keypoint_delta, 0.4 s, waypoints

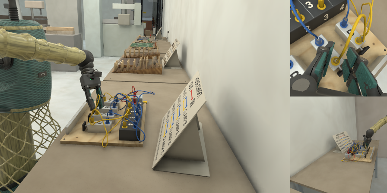R -211 399 1009, 31 83 -47, -84 1 -54, 30. Base. Camera 501, 1 33 94, 100 -3 0

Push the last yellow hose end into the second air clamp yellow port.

R459459550504503513509502506 B500500500
